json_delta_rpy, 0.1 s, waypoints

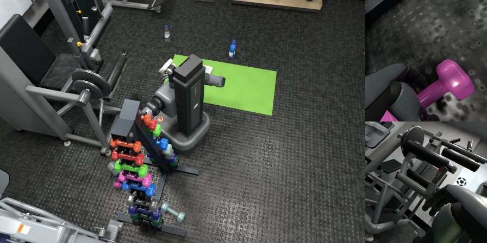R 350 -184 357, 52 58 -63, 41 48 78, 52, tips 17 12 123, 27 81 125, 6 81 124, -22 144 97. L 128 726 34, 40 30 -87, 69 52 50, 51, tips 17 -13 123, 27 -81 125, 6 -81 124, -13 -40 66. Base. Camera -849 859 2234, 36 -37 -86, -76 -65 -4

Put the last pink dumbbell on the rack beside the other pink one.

{"right": {"position": {"x": 0.0, "y": -0.1, "z": 0.0}, "rotation": {"roll": 0.3, "pitch": 0.0, "yaw": 0.0}, "thumb": {"thumb_x": -0.1, "thumb_y": 0.0, "thumb_z": 0.0}, "index": {"index_x": 0.3, "index_y": 0.2, "index_z": 0.0}, "middle": {"middle_x": 0.0, "middle_y": -0.8, "middle_z": 0.0}, "ring": {"ring_x": -0.3, "ring_y": 0.3, "ring_z": -0.4}}, "left": {"position": {"x": -0.2, "y": 0.2, "z": 0.2}, "grip": 0.42, "thumb": {"thumb_x": 0.0, "thumb_y": -5.1, "thumb_z": 0.0}, "index": {"index_x": -0.1, "index_y": 6.2, "index_z": 0.0}, "middle": {"middle_x": 0.0, "middle_y": 4.1, "middle_z": 0.0}, "ring": {"ring_x": -0.1, "ring_y": 0.0, "ring_z": 0.1}}}
